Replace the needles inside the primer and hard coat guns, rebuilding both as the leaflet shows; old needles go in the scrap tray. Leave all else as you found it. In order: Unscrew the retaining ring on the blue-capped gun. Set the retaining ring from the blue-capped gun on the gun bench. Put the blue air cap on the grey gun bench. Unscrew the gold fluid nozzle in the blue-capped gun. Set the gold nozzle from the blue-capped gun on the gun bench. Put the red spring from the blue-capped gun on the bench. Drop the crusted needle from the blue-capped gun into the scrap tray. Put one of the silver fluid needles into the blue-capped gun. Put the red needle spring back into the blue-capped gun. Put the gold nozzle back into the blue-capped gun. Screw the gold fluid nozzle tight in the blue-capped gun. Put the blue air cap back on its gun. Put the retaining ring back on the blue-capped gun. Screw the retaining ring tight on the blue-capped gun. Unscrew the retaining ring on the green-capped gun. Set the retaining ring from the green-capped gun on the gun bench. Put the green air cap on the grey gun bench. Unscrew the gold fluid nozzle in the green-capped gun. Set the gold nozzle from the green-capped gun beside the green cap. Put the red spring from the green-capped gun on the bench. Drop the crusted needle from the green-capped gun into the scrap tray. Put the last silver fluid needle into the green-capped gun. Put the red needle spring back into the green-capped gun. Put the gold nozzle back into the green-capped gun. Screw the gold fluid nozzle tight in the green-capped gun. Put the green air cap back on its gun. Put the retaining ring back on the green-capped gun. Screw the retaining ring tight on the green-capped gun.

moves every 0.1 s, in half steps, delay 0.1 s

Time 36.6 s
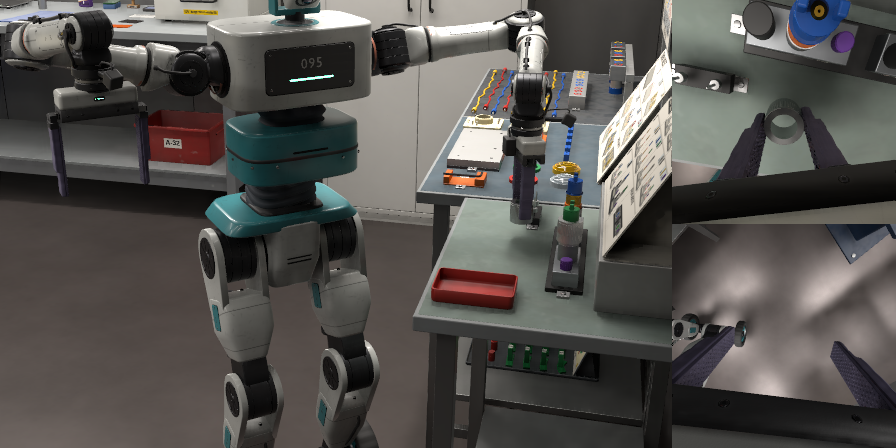C522 R401638630500600500411500455128e357587688 L597687710501600500502500400046e608600781

L498532500
L500512500
L500504500
hold
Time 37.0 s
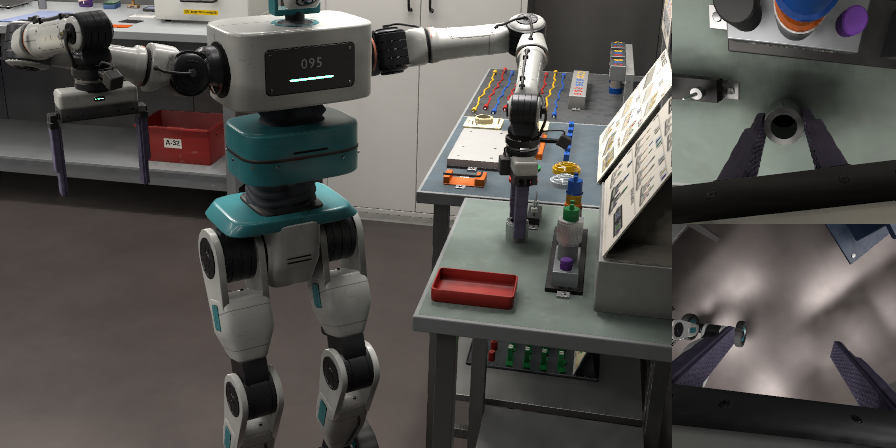C522 R401638630500600500411500455128e357587688 L596693710501600500498500400046e608601780

hold
L500500500500500500518
hold
hold
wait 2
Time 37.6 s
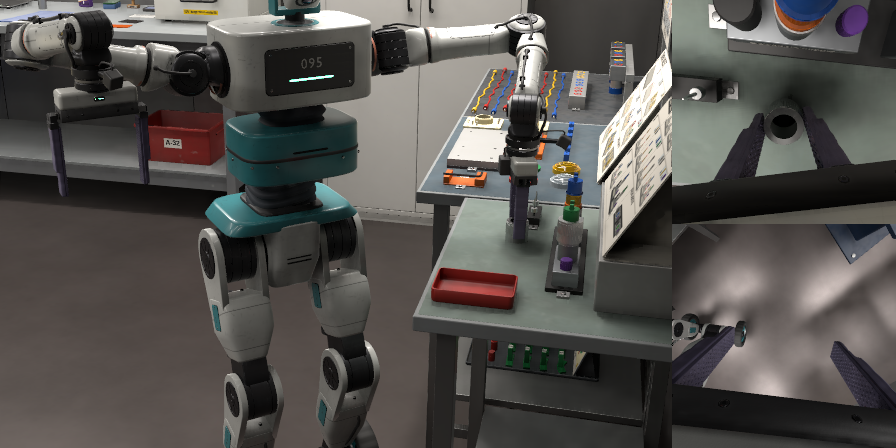C522 R401638630500600500411500455128e357587688 L596693710501600500498500400064e608601780

hold
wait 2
L500488500
L500476500
L500464500
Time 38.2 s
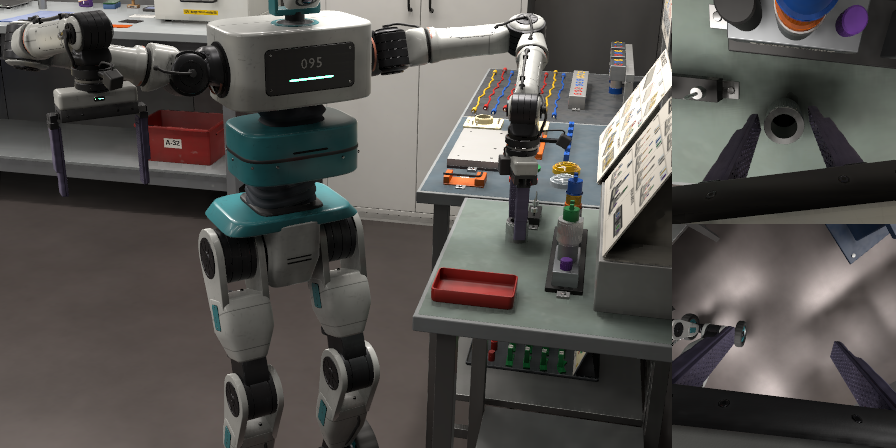C522 R401638630500600500411500455128e357587688 L596691710501600500498500400064e608601781

L502454500500502500484
L504438499500514500500
L504428499500526502500
L510422498500532500500e496478509
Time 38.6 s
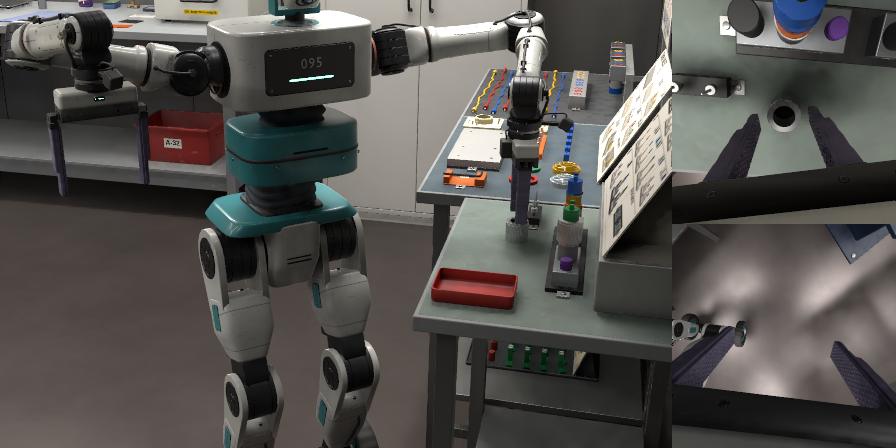C522 R401638630500600500411500455128e357587688 L597680710501600500490500400062e608599784

L517422494500534500500
L527424491502534500500
L534430489502534500500
L546438486502534500500
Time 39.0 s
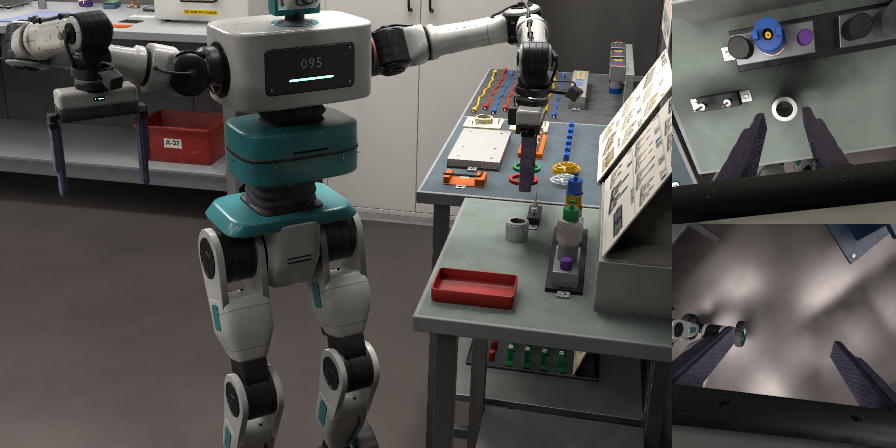C522 R401638630500600500411500455128e357587688 L601663708500600500465500406048e607594783

L558448485500534500500
L569466480500534500500
L573482479500534500500
L562500482501530498500e499490471
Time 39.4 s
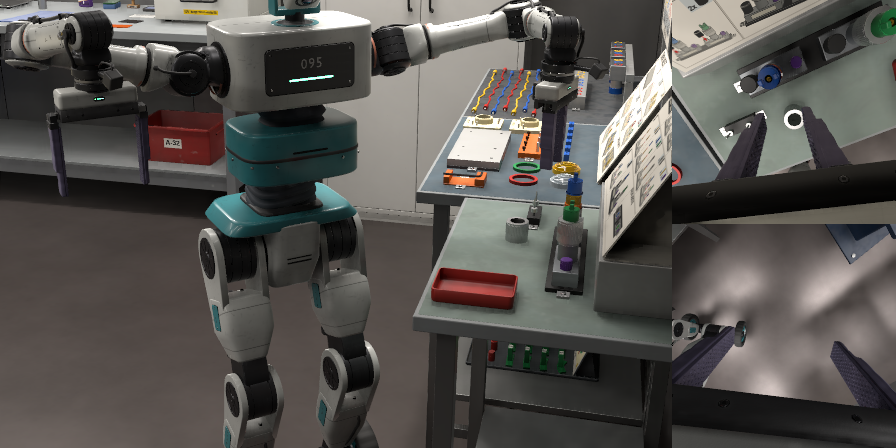C522 R401638630500600500411500455128e357587688 L615653705499600500443499418048e607592778

L547514488501522498500e499494480
L525512494500512498500
hold
hold
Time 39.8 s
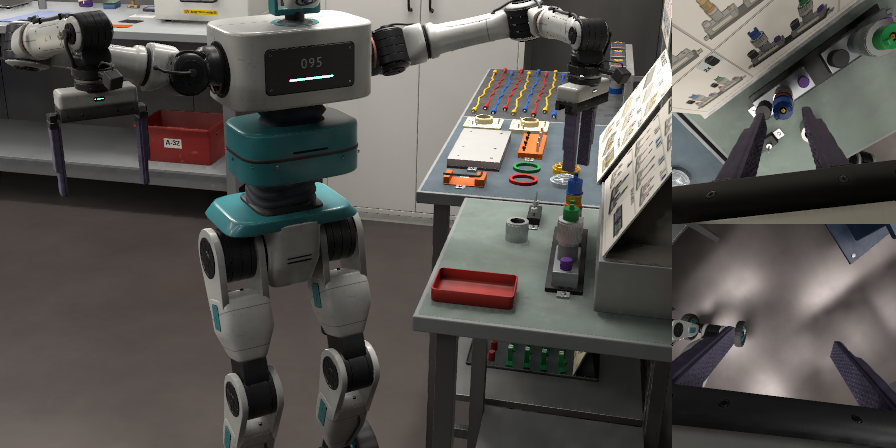C522 R401638630500600500411500455128e357587688 L623654702500600500432500427048e606591776

L500500500
L502502500
L502512500
L502524500
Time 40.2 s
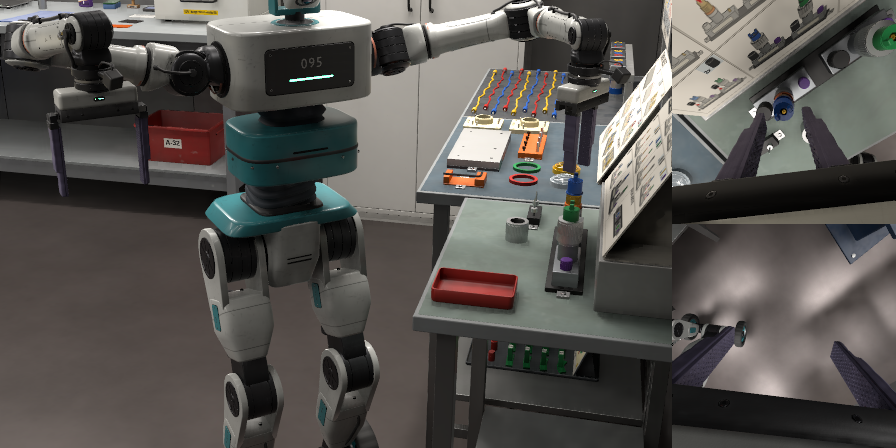C522 R401638630500600500411500455128e357587688 L623655702500600500432500427048e607592776

L500540500
L500550500
L500542500
L500524500
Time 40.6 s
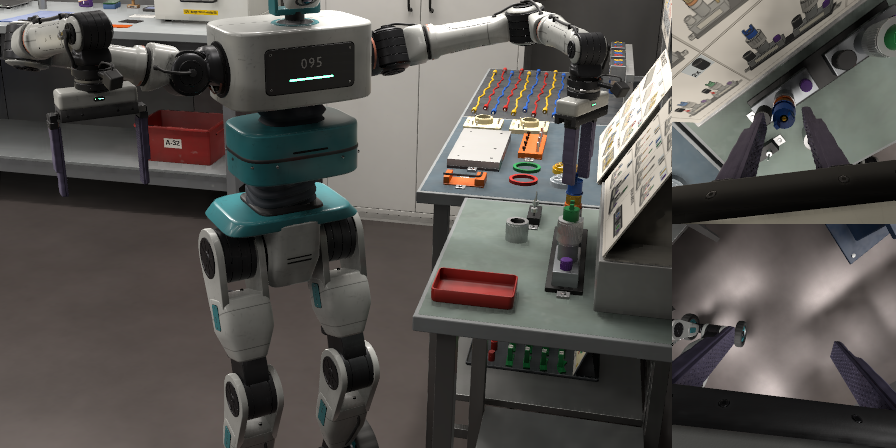C522 R401638630500600500411500455128e357587688 L623664702500600500432500427048e607595776

L500510500
hold
hold
L500500500500502500460
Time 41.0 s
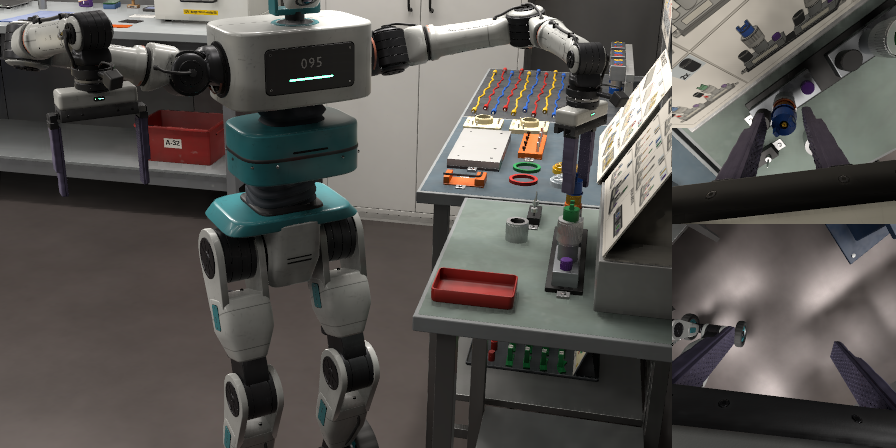C522 R401638630500600500411500455128e357587688 L623666702500600500432500427048e607595776

L500498500500502500460
L500498500500500500460
hold
L500500500500500500465
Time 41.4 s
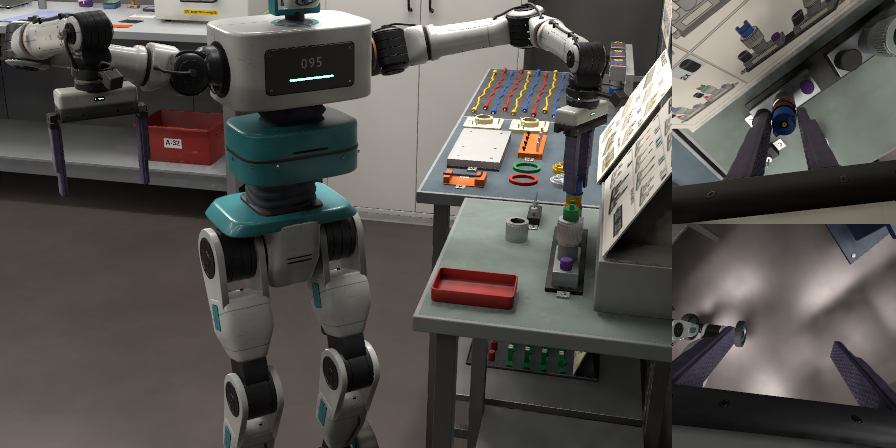C522 R401638630500600500411500455128e357587688 L623666702500600500431500427029e607595776

hold
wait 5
L500488500
L500476500
L500462500
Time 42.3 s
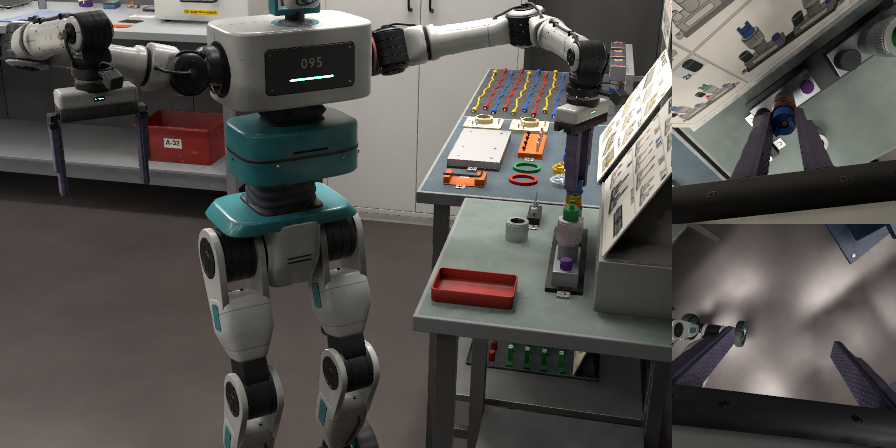C522 R401638630500600500411500455128e357587688 L623663702500600500431500427028e607595776

L498454499500502500500
L482444494500512500500e495476495
L465448490500524500500
L444486483500532500500
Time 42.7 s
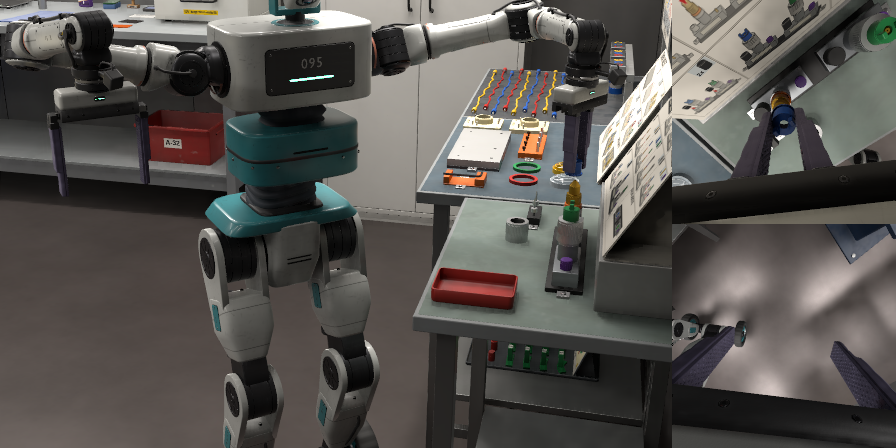C522 R401638630500600500411500455128e357587688 L619652701500600500425500434028e606591775

L431534478502534500500
L431564480502534500500
L437574481500534502500
L444578483499534502500e501514481
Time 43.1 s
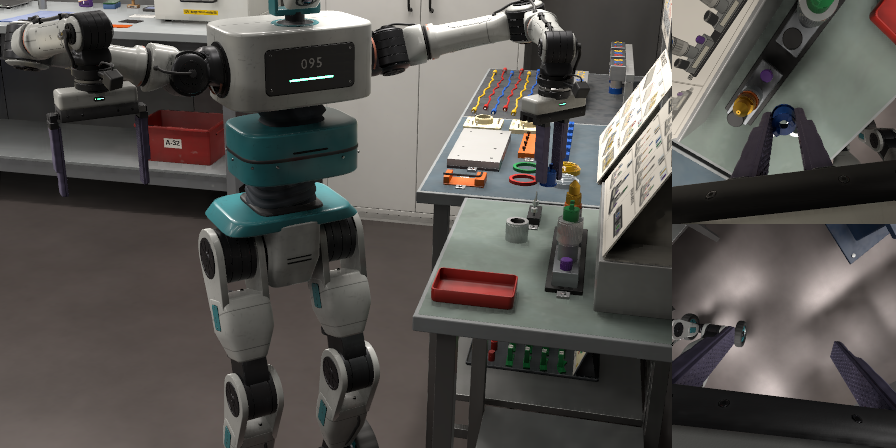C522 R401638630500600500411500455128e357587688 L605663697501600501410501456028e607593772

L449582484498534500500e501514479
L453584485498534500500e501522473
L457586486500532500500e501524471
L469582491498530500500e500524475
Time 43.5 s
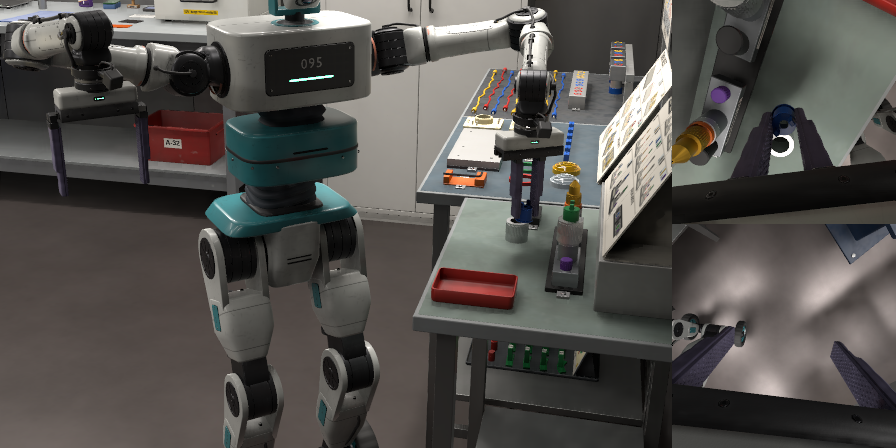C522 R401638630500600500411500455128e357587688 L594682694501600501402501480028e607597765

L480574495498526500500e500522484
L491552498
L498530499500504500500
L500512500
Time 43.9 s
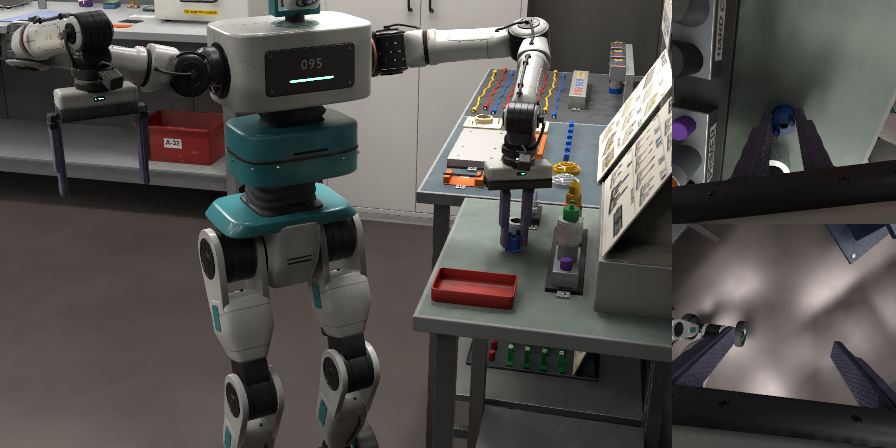C522 R401638630500600500411500455128e357588688 L592694693501600500400501492028e607601762

hold
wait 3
L502502500
hold
hold
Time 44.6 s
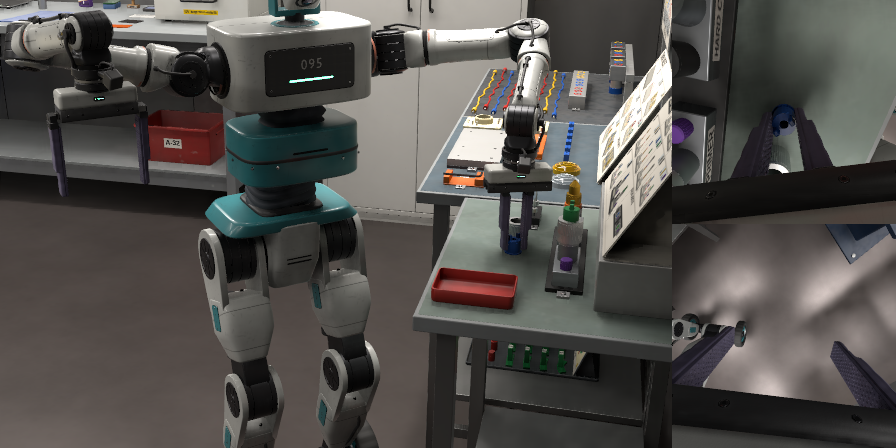C522 R401638630500600500411500455128e357588688 L592694693500600500400500492028e607601762

L502502500500500500519
hold
hold
hold
hold
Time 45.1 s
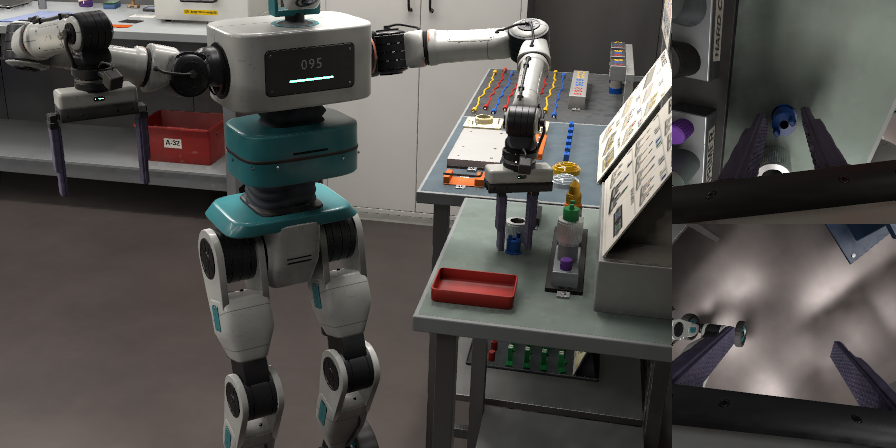C522 R401638630500600500411500455128e357588688 L592695693500600500400500492047e607601762

hold
hold
hold
L498498500
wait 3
L500488500
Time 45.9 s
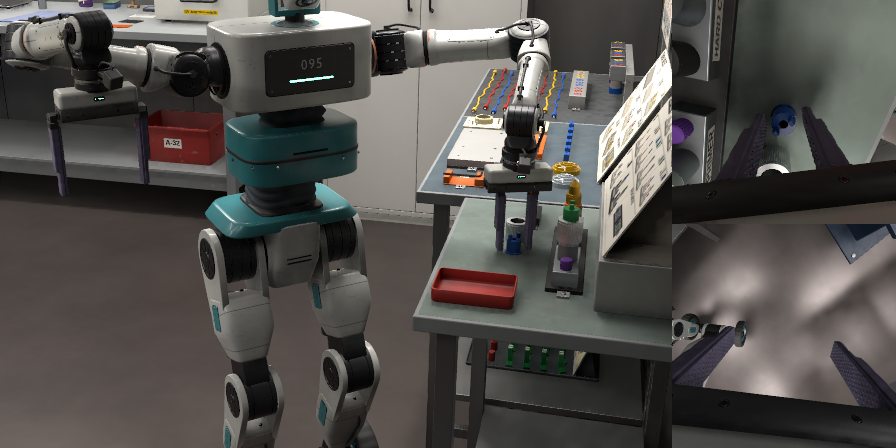C522 R401638630500600500411500455128e357588688 L592694693500600500400500492047e607601762

L500474500
L500460500
L500450500500502500500
L504436499500514500500
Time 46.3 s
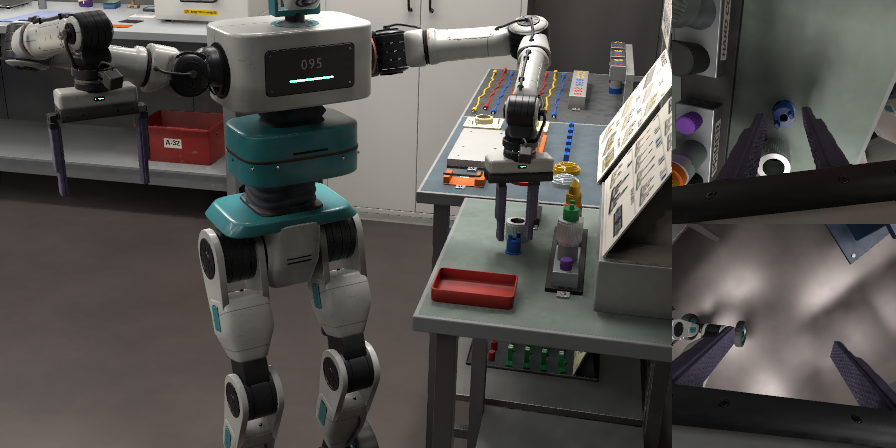C522 R401638630500600500411500455128e357588688 L592686693500600500400500492047e607599764

L509426502500526500500
L518424506500532500500e498474517
L529428509502534500500e499474519
L540434512502536500500
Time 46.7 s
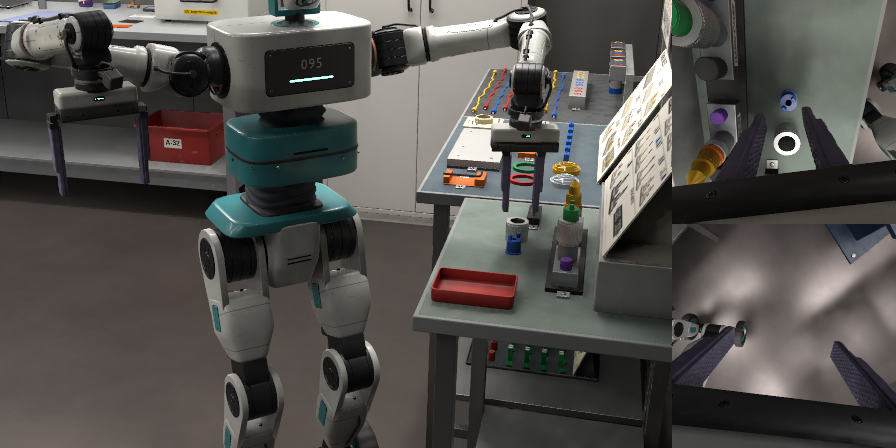C522 R401638630500600500411500455128e357587688 L596670694500600499401501515047e607594768

L550442516502534500500
L561450520500534500500
L569460520500534500500
L573472521502534500500
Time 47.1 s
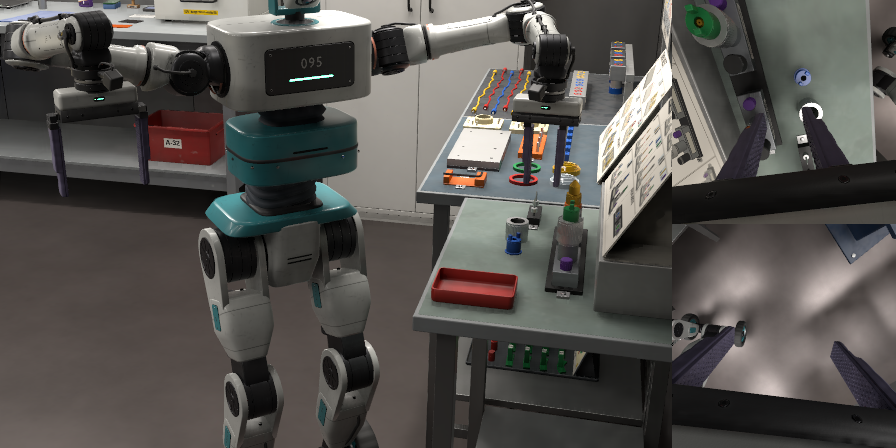C522 R401638630500600500411500455128e357587688 L608659698500600499408500540047e607593774

L573484521502534500500
L563498519500530498500
L547508515500522498500e500500508
L527508508500512498500
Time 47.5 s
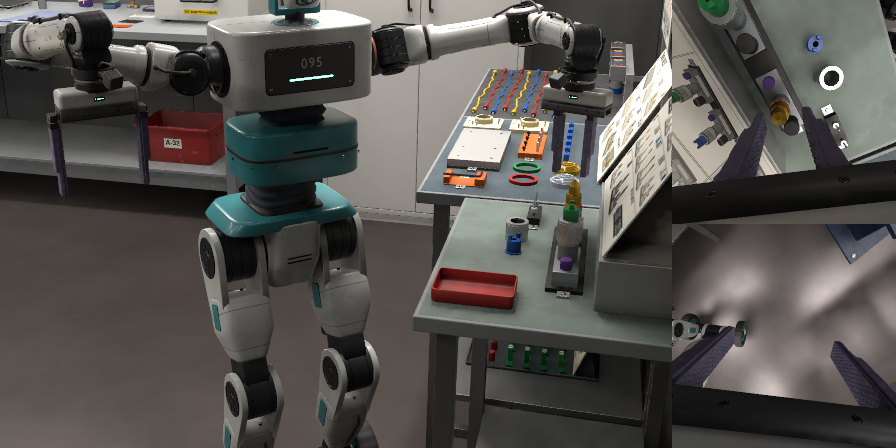C522 R401638630500600500411500455128e357587688 L622658702500600500419500559047e607594776

hold
hold
L500500500
L500502500
L500512500
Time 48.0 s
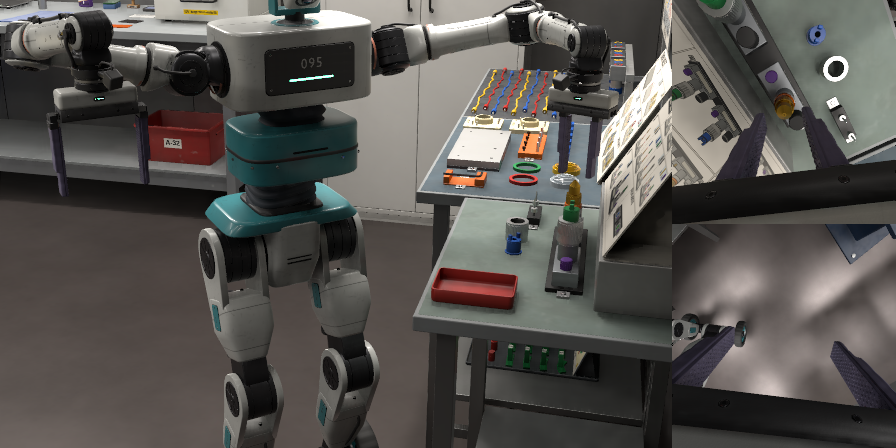C522 R401638630500600500411500455128e357587688 L623658702500600500420501560047e607594776

L500526500
L500550502
L500566500
L500556500
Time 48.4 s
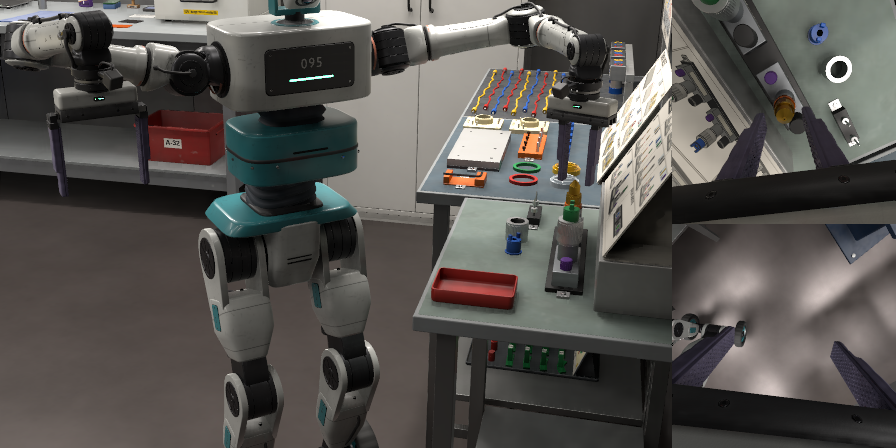C522 R401638630500600500411500455128e357587688 L623666703500600500420500560047e608597776

L500532500
L500514500
hold
hold
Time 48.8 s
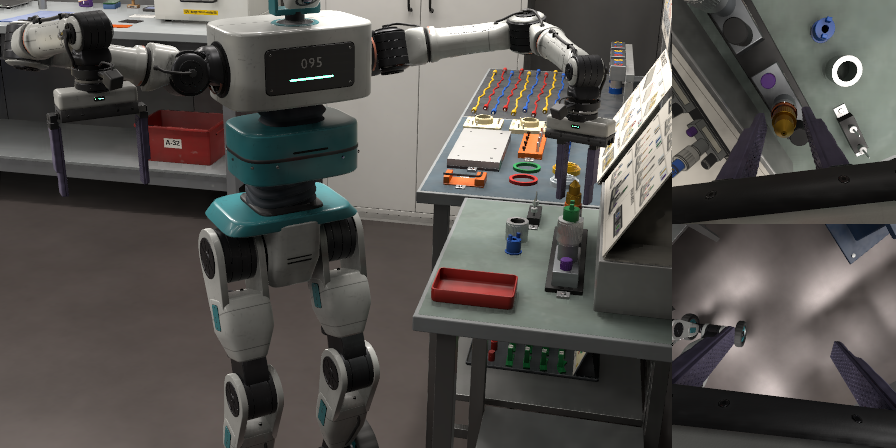C522 R401638630500600500411500455128e357587688 L623672702500600500420501560047e608599776

L500500500500500500460
L500500500500500500460
L500500500500500500460
hold
L502500500500500500470
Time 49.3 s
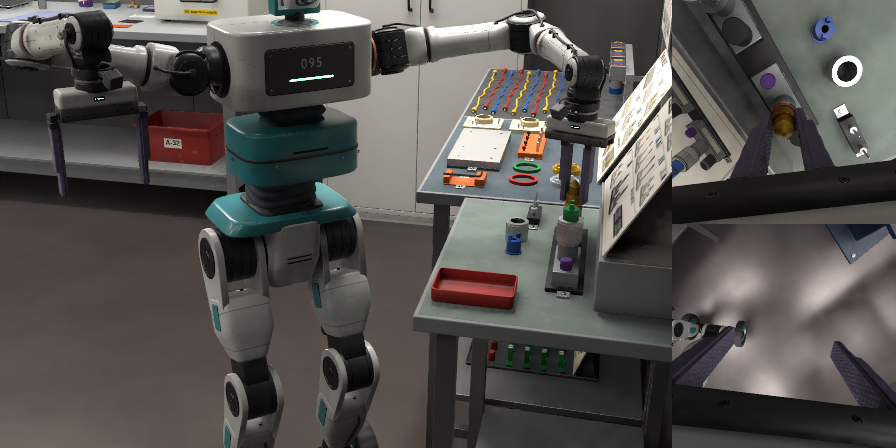C522 R401638630500600500411500455128e357587688 L623672703500600500420500560029e608599776

hold
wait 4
L502500500500458500500
L502500500500414500500e499492496
L501498498500396500500
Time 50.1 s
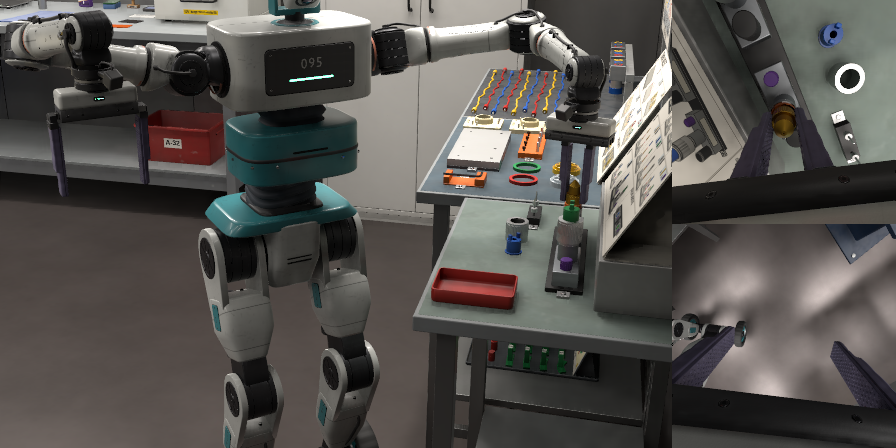C522 R401638630500600500411500455128e357587688 L623672703500600500406500533029e608598776

L501498498500396500500
L501498498500396500500
L501498498500396500500e499492496
L501498498500396500500
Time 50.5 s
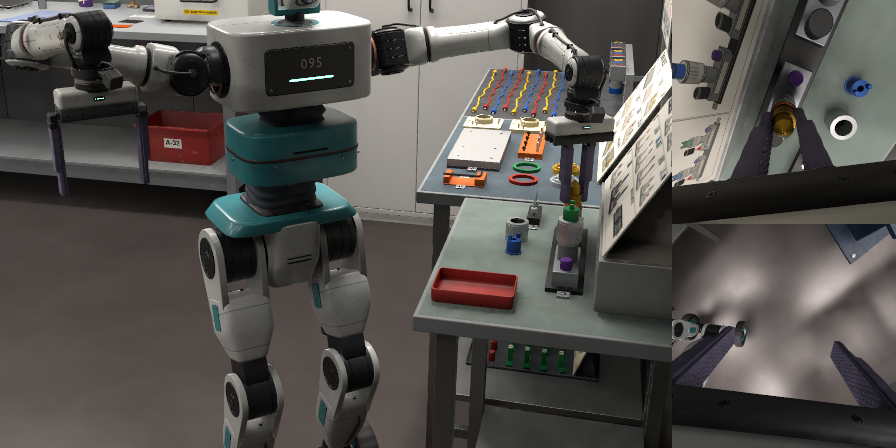C522 R401638630500600500411500455128e357587688 L623672703500600500410500457029e608597776

L503498497500396500500
L503498497500396500500
L504500499500396498500e500496498
L504498499500396498500
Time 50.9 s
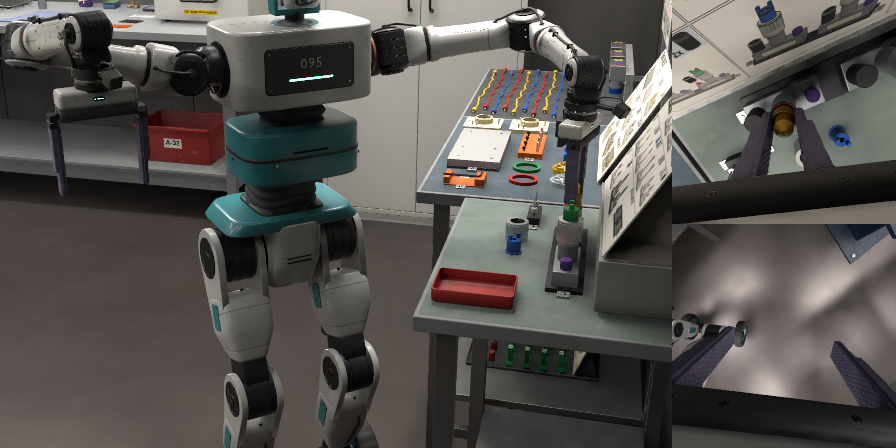C522 R401638630500600500411500455128e357587688 L623672703500600500466500406029e608597775

L504498499500396498500e498490500
L504500499500396498500
L504500499500396498500
L504500501500396498500
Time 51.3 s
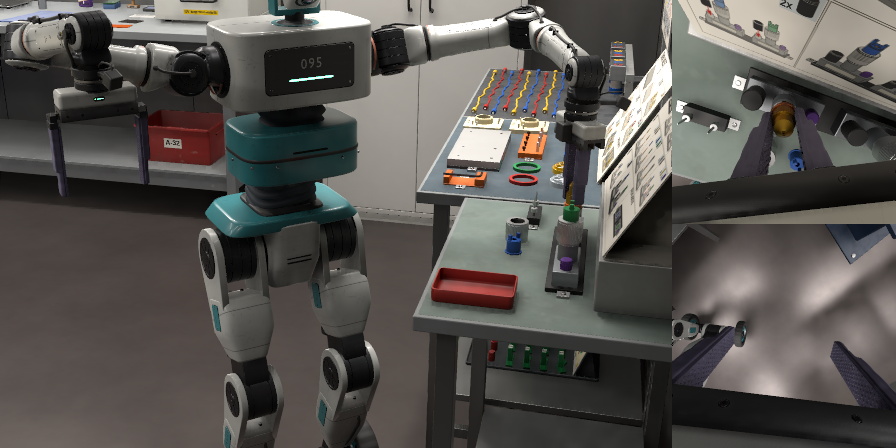C522 R401638630500600500411500455128e357587688 L623672702500600500541500409029e607596775

L504500501500396498500e499494502
L504500501500396498500
L504500501500402498510
L502500501500438498500
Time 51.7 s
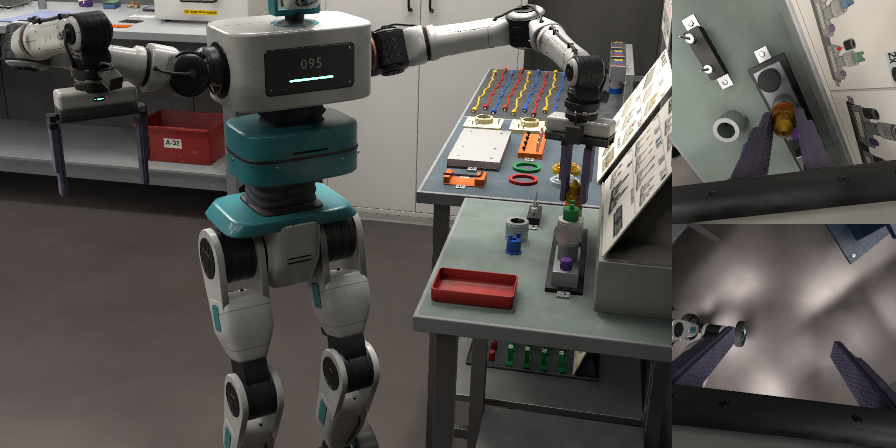C522 R401638630500600500411500455128e357588688 L623672702500600500593500463029e607596775

hold
hold
hold
L500500500500500500500
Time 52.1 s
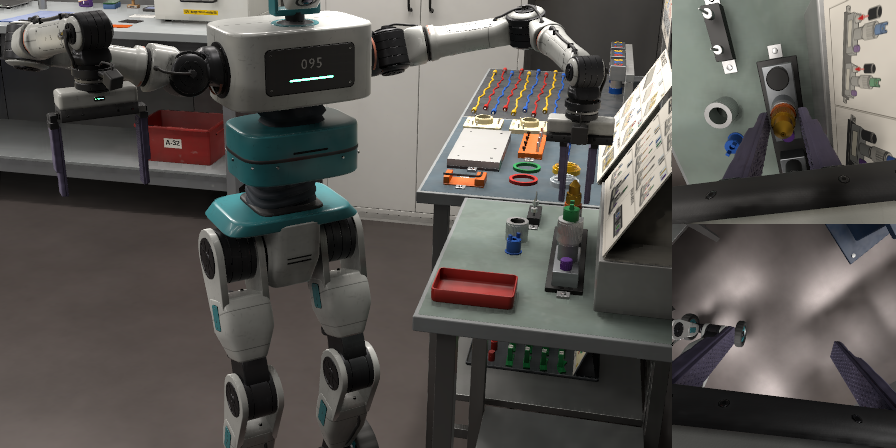C522 R401638630500600500411500455128e357587688 L623672702500600500596500472039e607596775

L500500500500508500500
L500500500500546500500e500498500
L500500500500588500500
L500500500500606500500
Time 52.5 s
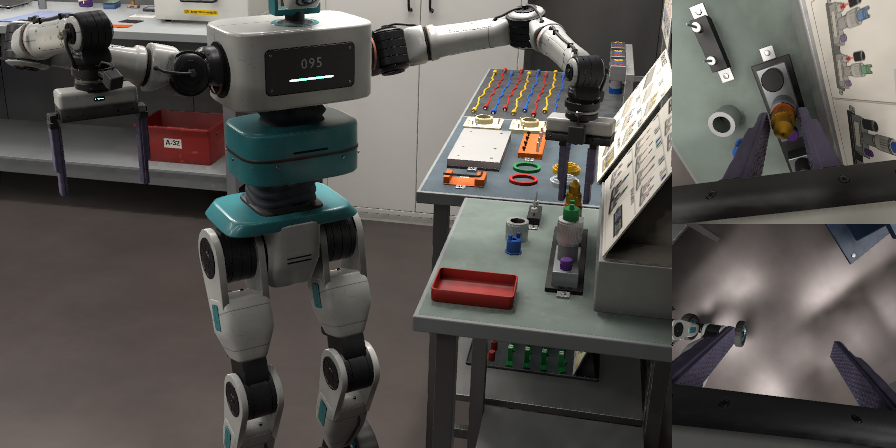C522 R401638630500600500411500455128e357587688 L623672702500600500581500441039e607596775

L500500502500610500500e500500500
L500500500500610500500
L500498498500610500500
L500500500502610500500
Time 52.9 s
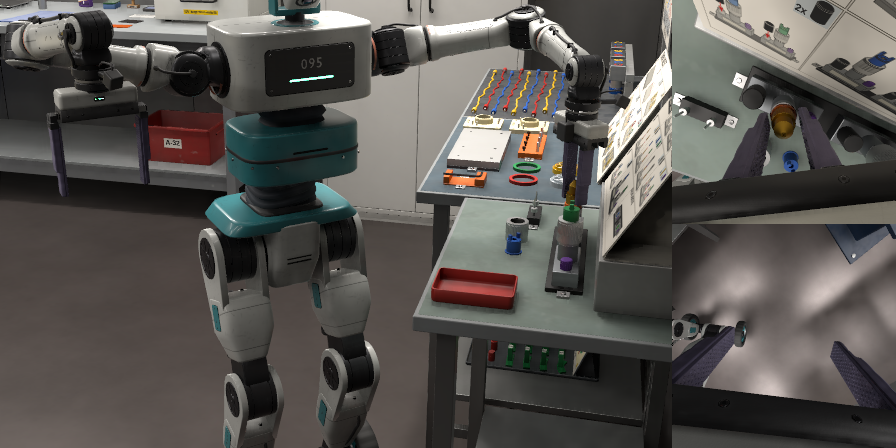C522 R401638630500600500411500455128e357588688 L623672702500600500511500401039e607596776

L500500500502612500500e500502500
L500500500500612500500
L500500500500610500500e500500500
L500502502500610500500
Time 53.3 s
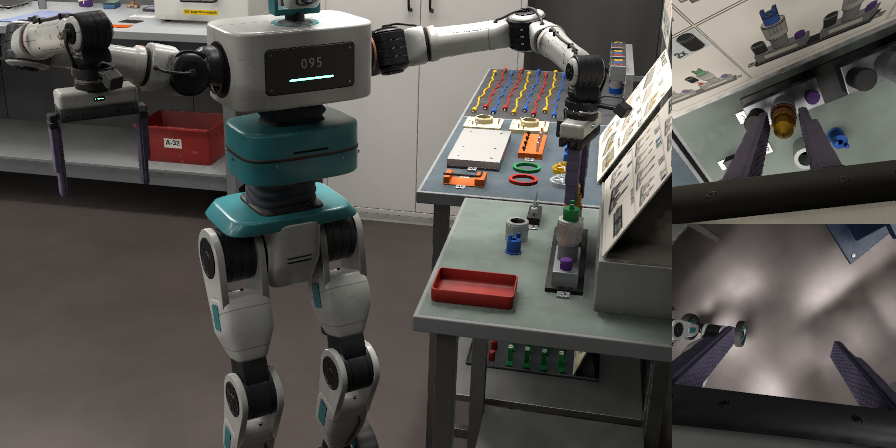C522 R401638630500600500411500455128e357588688 L623672702500600500433500425039e608597776

L500500500500610500500
L500500500500610500500e500500500
L500500500500610498500
L500500500500610498500
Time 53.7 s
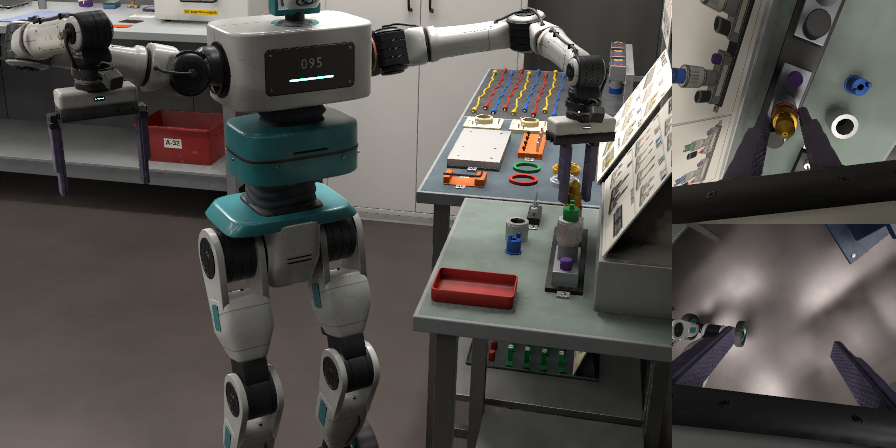C522 R401638630500600500411500455128e357587688 L623672702500600499400500499039e608598776

L500500500502610500500e500500498
L500500500502610500500
L500498498500612500500
L500500500500612500500e500500500
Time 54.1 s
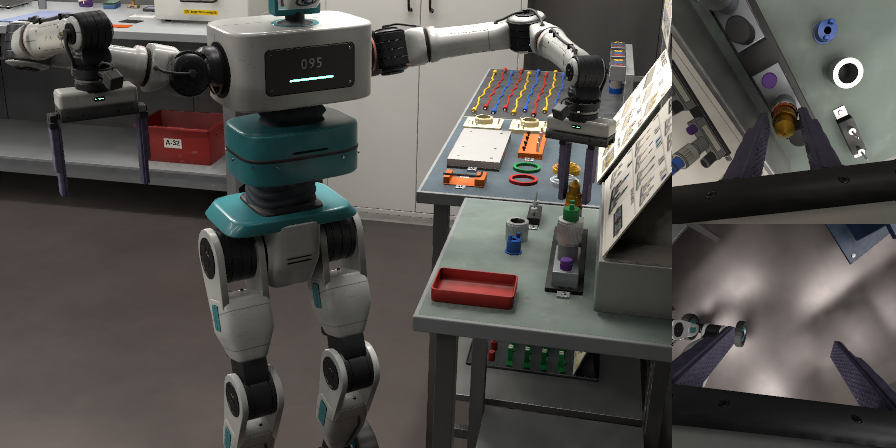C522 R401638630500600500411500455128e357588688 L623672702500600500433500574039e608599776

L502500500500610498500
L500500500500610498500
L500500500500610500500
L500500500500610500500e500498500
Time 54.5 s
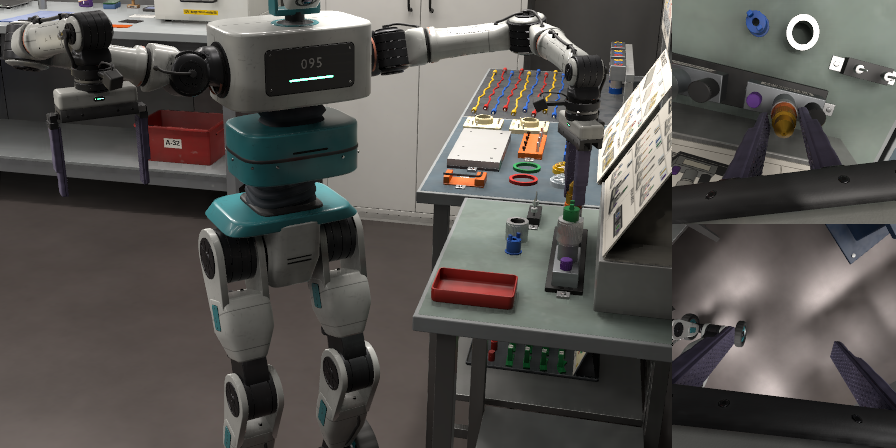C522 R401638630500600500411500455128e357588688 L623672702500600500510500600039e608599776

L500502500500610500500
L500500500500610500500
L500500500502602500500
L500500500500564500500
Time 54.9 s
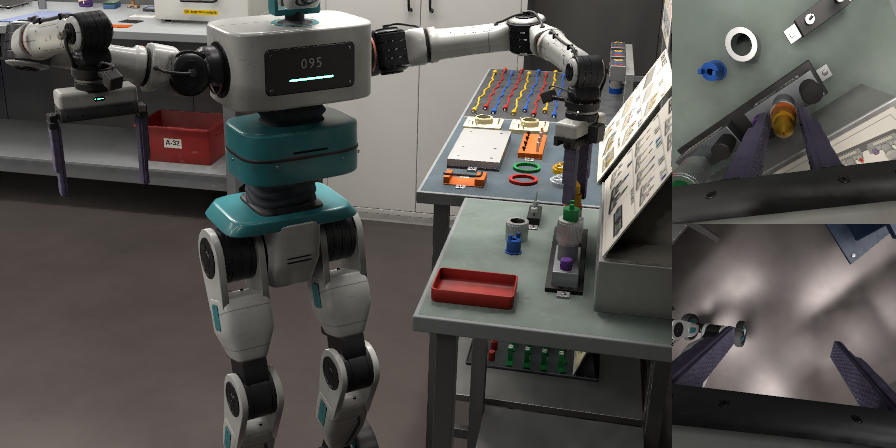C522 R401638630500600500411500455128e357587688 L623672702500600500579500562039e608600776

L500500500500524500500
hold
L500500500500500500461
hold
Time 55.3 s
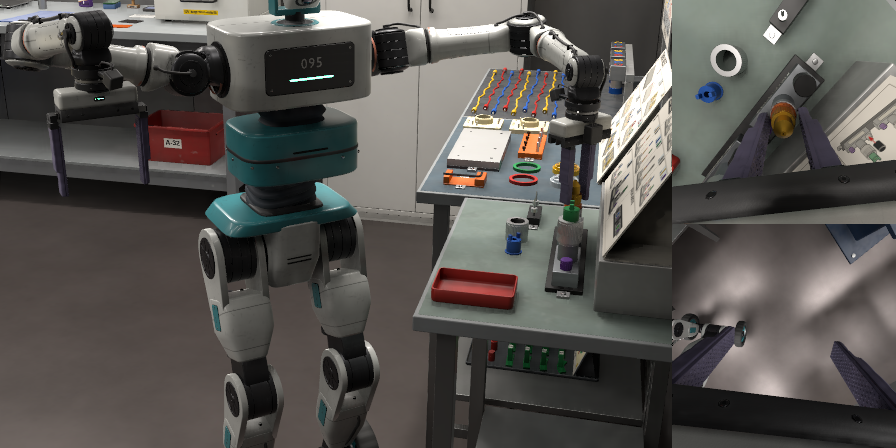C522 R401638630500600500411500455128e357587688 L623672702500600500585500553039e608600776

hold
hold
hold
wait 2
L500500502500452500500e500492498
